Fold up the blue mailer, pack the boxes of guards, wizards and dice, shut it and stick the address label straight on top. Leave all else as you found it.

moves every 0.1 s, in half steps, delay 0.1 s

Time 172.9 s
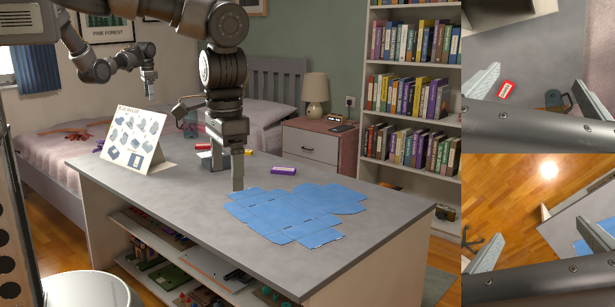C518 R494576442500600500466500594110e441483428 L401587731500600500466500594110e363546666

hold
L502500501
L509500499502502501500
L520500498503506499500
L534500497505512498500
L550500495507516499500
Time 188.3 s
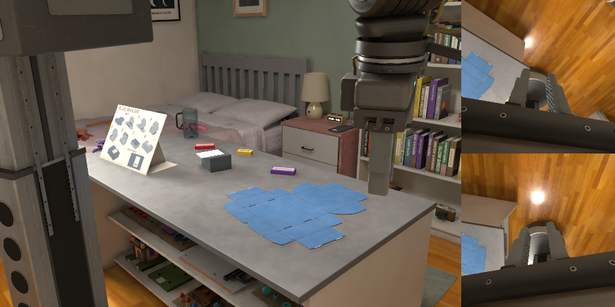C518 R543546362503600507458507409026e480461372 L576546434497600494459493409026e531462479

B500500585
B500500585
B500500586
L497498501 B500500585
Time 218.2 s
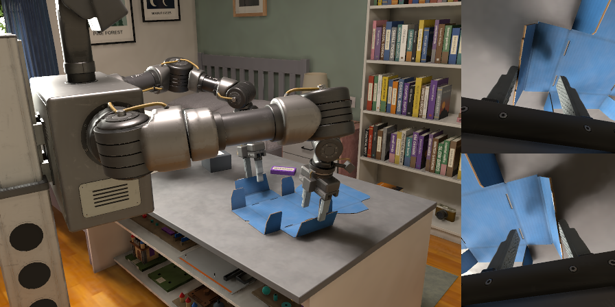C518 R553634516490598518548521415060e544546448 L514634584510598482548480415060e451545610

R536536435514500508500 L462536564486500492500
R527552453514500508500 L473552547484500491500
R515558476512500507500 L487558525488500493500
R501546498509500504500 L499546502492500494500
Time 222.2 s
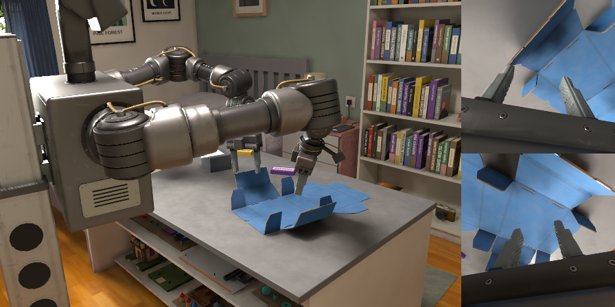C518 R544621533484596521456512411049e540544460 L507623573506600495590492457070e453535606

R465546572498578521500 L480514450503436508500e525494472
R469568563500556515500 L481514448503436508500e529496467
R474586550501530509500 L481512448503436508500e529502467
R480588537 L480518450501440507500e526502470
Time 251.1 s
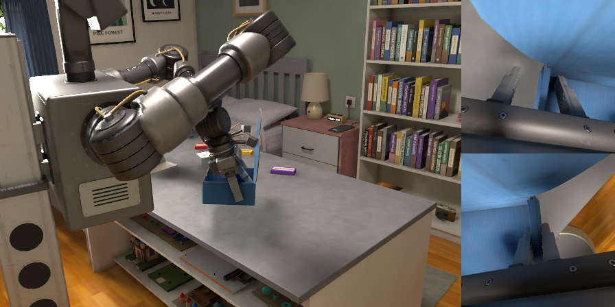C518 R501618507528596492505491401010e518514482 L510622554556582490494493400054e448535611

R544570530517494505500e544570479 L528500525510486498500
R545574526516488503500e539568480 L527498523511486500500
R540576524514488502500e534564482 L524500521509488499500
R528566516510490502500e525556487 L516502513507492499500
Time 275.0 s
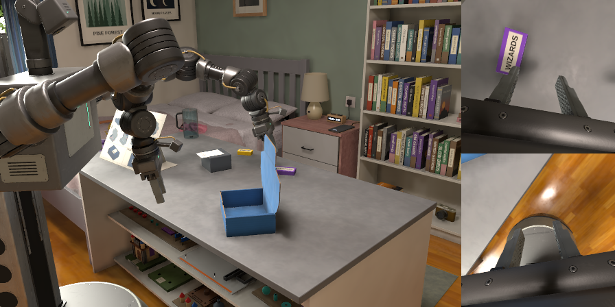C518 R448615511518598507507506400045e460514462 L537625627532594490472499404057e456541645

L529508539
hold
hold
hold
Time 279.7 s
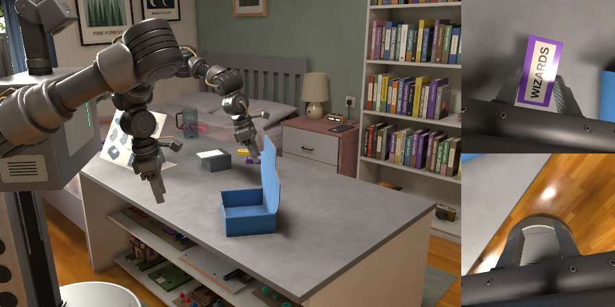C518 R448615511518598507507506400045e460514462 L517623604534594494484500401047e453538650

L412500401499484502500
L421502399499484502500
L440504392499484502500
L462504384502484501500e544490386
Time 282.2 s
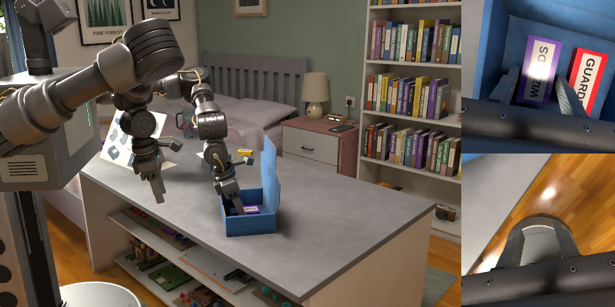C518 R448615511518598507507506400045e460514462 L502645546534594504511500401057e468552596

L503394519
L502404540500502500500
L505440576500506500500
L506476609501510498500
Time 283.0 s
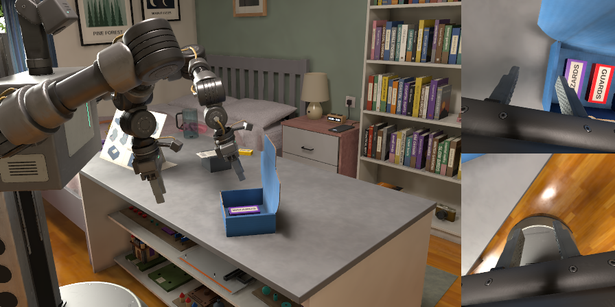C518 R448615511518598507507506400045e460514462 L504624573536593501503500400057e463536625

L504502628501512498500
L504502628501512498500
L505502626501510498500
L505502626499510497500
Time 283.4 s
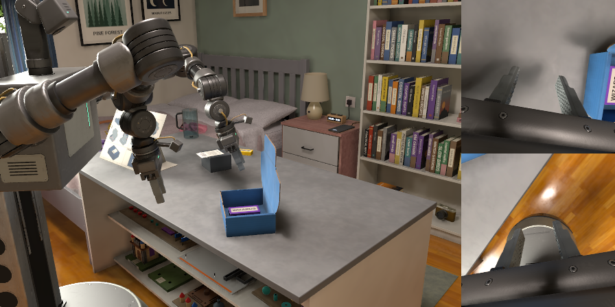C518 R448615511518598507507506400045e460514462 L505625598537593498495500400057e453537649

L504504628499512497500e428508587
L503504630501512498500e428508578
L505502626501510498500e433512565
L505502626501510498500e434514559
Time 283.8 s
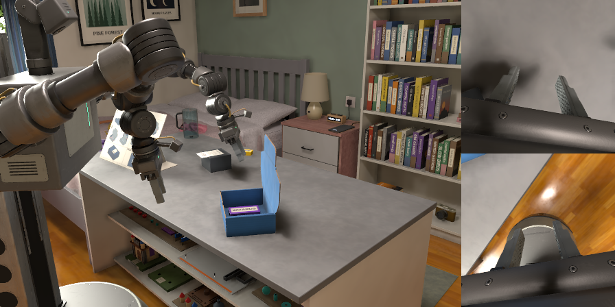C518 R448615511518598507507506400045e460514462 L506626624538592495487500401057e439539667

L506502624499510497500
L505502626499512497500
L504504623501512498500
L505502622501510498500
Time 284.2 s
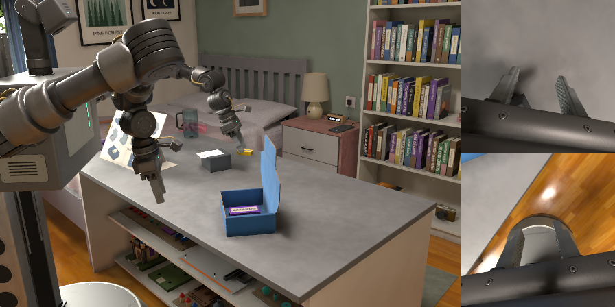C518 R448615511518598507507506400045e460514462 L507626649539592492480499402057e426543678

L506502620501510498500
L504502619499510497500
L504504617501510498500e497504503
L504502617501510498500e510508496
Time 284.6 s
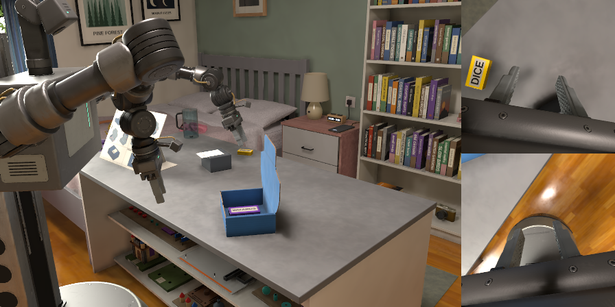C518 R448615511518598507507506400045e460514462 L508627673539591488473499404057e421545681

L505502615501510498500e524514489
L503504610501508498500
L504502573501506498500
hold
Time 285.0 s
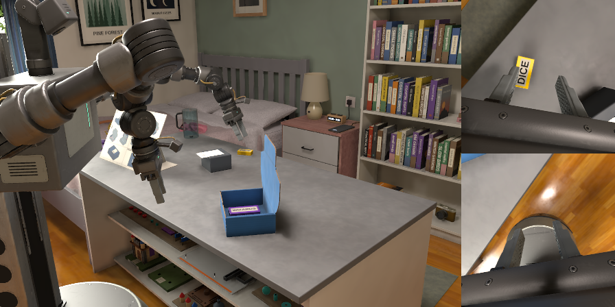C518 R448615511518598507507506400045e460514461 L508628696539591485466499406057e426548679

L501498503
hold
hold
L500530500500498500495
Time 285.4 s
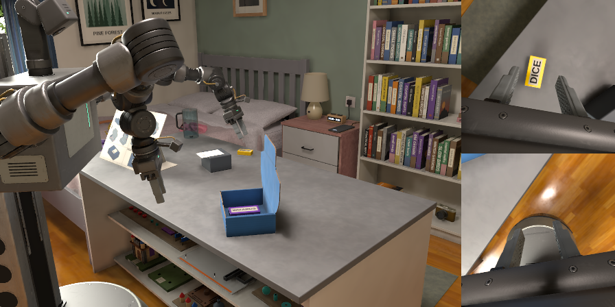C518 R448615511518598507507506400045e460514461 L509627700539591485465500406057e428548677

L498556499
L498570499
L498564499
L499558497
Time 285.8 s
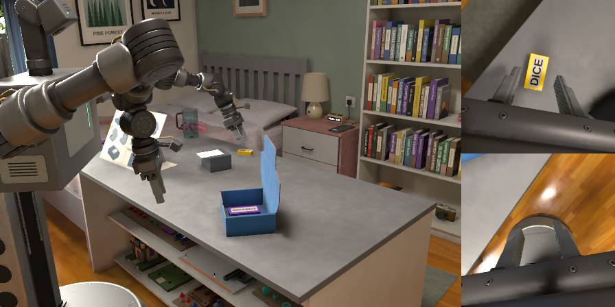C518 R448615511518598507507506400045e460514461 L509636700539591485466500406052e429554677

L499548497
L500530500
hold
L500500500
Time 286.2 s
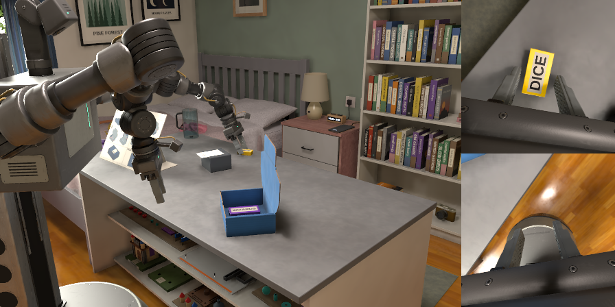C518 R448615511518598507507506400045e460514461 L508646700539591485466500406052e430560676

hold
hold
L500500500500500500497
hold
hold
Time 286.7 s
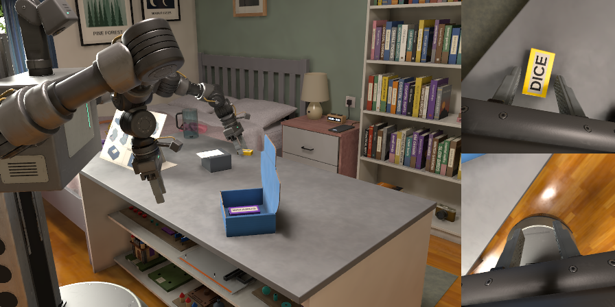C518 R448615511518598507507506400045e460514461 L509646700539591485466500406052e430560676

L500500500500500500497
hold
L500500500500500500497
hold
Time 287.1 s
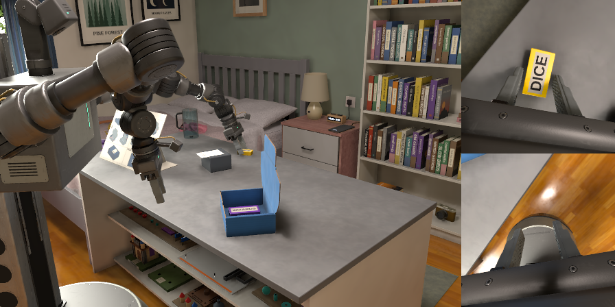C518 R448615511518598507507506400045e460514461 L509646700539591485466500406046e430560676

L500498500500500500497
hold
L500498500500500500497
hold
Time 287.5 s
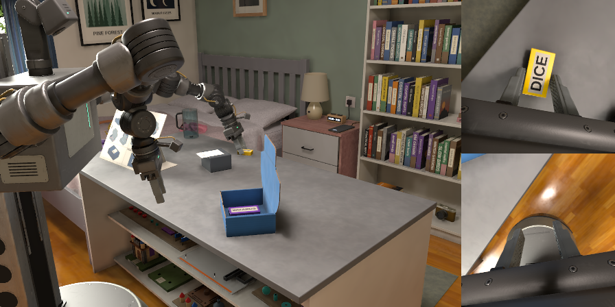C518 R448615511518598507507506400045e460514461 L509646700539591485466500406040e430560676

L500500500500500500497
hold
L498500499500500500497
hold
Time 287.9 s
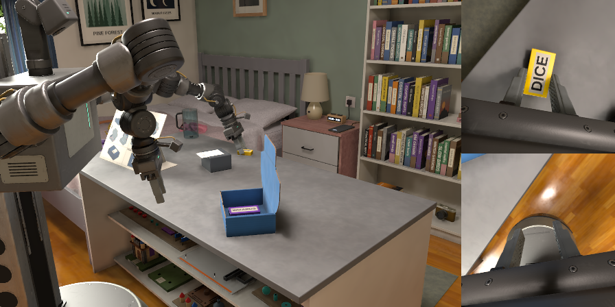C518 R448615511518598507507506400045e460514461 L509646700539591485466500406034e430560676

L500500500
hold
hold
hold
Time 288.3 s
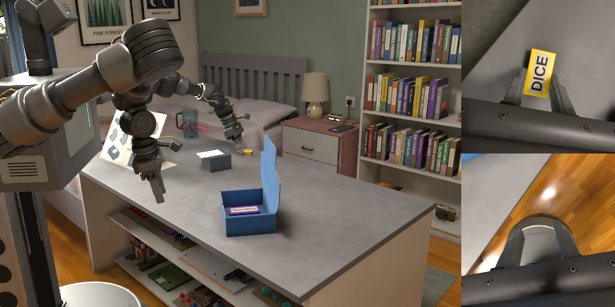C518 R448615511518598507507506400045e460514461 L509646700539591485466500406034e430560676

hold
L500480500
L501446498
L500422480
L500420448500496500500
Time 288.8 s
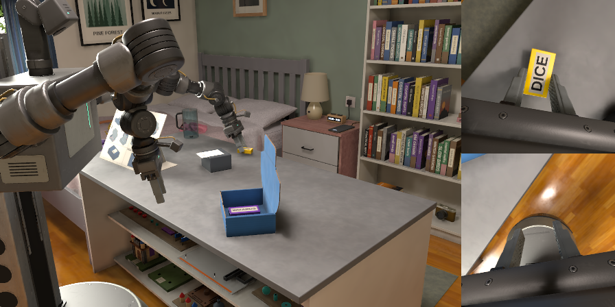C518 R448615511518598507507506400045e460514461 L509642700539591485466500406034e429557677

L499438415500492500500
L501460390500490500500
L500478376500490500500
L501484370500490500500
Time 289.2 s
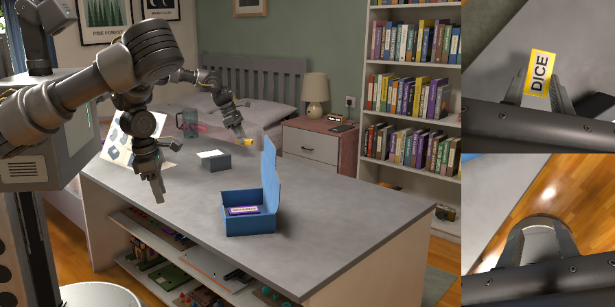C518 R448615511518598507507506400045e460514461 L509629685540591487470500405034e422548681

L497486368500488500500
L495486368500488500500
L493488369499490502500e530484480
L493490369497490501500e543480470
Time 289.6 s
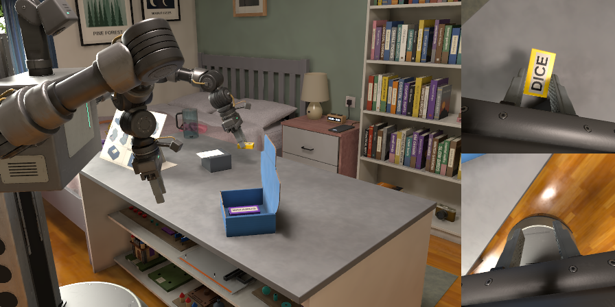C518 R448615511518598507507506400045e460514461 L508627659541591491478501402034e422547681

L490492370497490501500
L488492369500488500500
L488492369500488500500
L488494369500490500500
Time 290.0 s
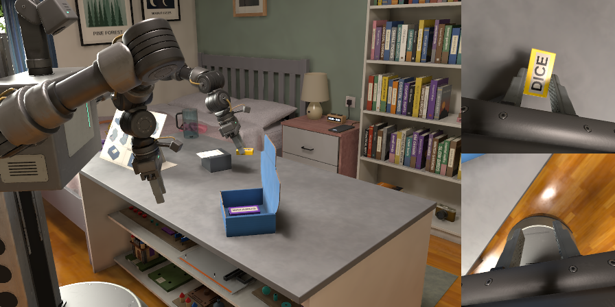C518 R448615511518598507507506400045e460514462 L506625633542591494485500401034e432544674

L488494371499490502500
L487494373499490502500e574478414
L489494373500488500500
L492496375500488500500
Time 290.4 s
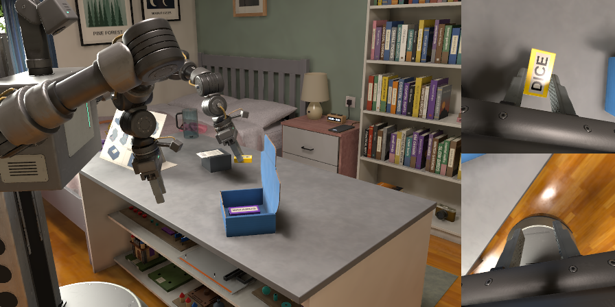C518 R448615511518598507507506400045e460514462 L504623607542591497493500400034e446541659

L494498371500490500500
L497500375500490500500
L496500377500490500500e550486373
L498500377498490499500e538472364
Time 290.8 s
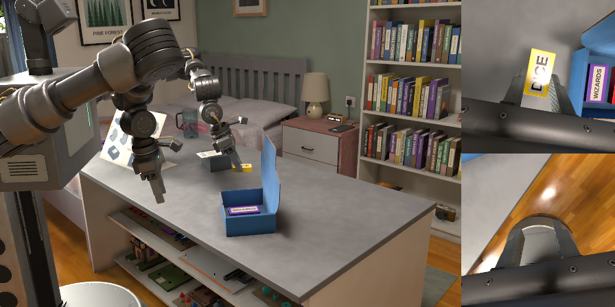C518 R448615511518598507507506400045e460514462 L503623582542591500500500400034e460539636

L499502380500490500500e528474362
L500502378500490500500e518478360
L500518393500490500500e510492374
L500542419e507518401
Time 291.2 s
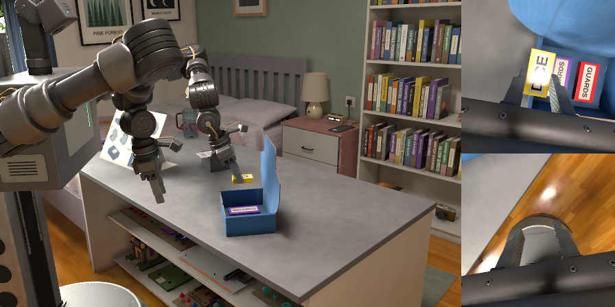C518 R448615511518598507507506400045e460514462 L502624558542591503507500400034e466534609

L500562454500496500500e507542442
L502568481e507550473
L502562496e507554494
L499550502e506548502
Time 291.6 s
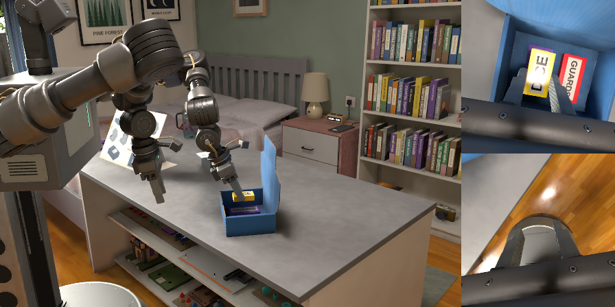C518 R448615511518598507507506400045e460514462 L503634546542591505511500401034e467540595

L497532501
L500514500
L500502500
hold
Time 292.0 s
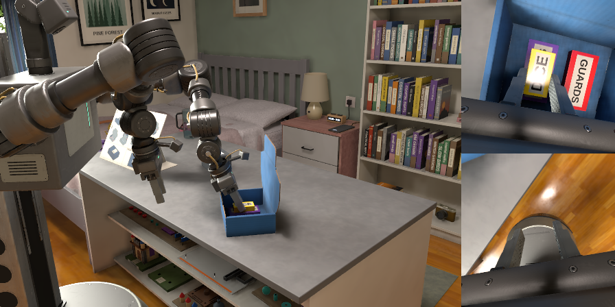C518 R448615511518598507507506400045e460514462 L503641546542591505511500401034e468547595

hold
R535490500497480501506 L498500499500500500510
R568482499496460500500
R588476496494448499500 L499500497
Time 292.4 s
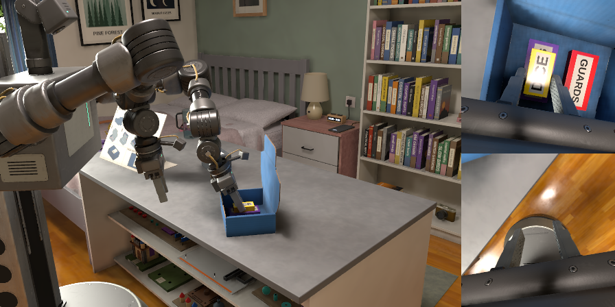C518 R452614511517598507516505401047e460514460 L502641547542591505511500401044e468547595

R588476496494446499500 L499492497
R587474500494446499500e492500468 L500458500
R587476500492446499500e493492482 L500422504500502500500
R588476498493448497500 L501398513501512503500
